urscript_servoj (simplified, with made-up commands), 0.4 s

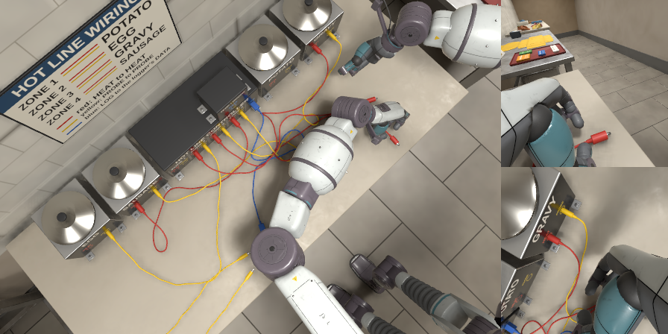R joints 82 73 -73 98 -80 60 -64, 692 -373 138, 21 87 -45, 5 -47 -88, 14, tips 24 34 133, 26 83 135, 9 54 93. L joints 85 -3 -92 75 -75 55 153, 459 -380 28, -41 2 -91, 17 98 -6, 14, tips 24 -34 133, 26 -83 135, 9 -54 93. Torso joints 500. Base. Camera 550 151 1260, 13 -12 -98, -73 -68 -2
right: servoj([1.4293, 1.2733, -1.2826, 1.7147, -1.3971, 1.0529, -1.1175])
right: rq_move(225)
right: set_thumb([0.024, 0.034, 0.133])
right: set_index([0.026, 0.083, 0.135])
right: set_middle([0.009, 0.054, 0.093])
left: servoj([1.4793, -0.0534, -1.6036, 1.3104, -1.3107, 0.9616, 2.6623])
left: rq_move(224)
left: set_thumb([0.024, -0.034, 0.133])
left: set_index([0.026, -0.083, 0.135])
left: set_middle([0.009, -0.054, 0.093])
set_torso([0.500])
set_base([0.000, 0.000, 0.0000])

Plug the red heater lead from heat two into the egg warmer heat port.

right: set_middle([0.009, 0.054, 0.092])
left: servoj([1.4513, -0.0502, -1.6449, 1.3432, -1.3616, 0.8975, 2.7034])
left: rq_move(234)
left: set_thumb([0.024, -0.037, 0.133])
left: set_index([0.026, -0.079, 0.135])
set_base([0.000, 0.000, -0.0001])
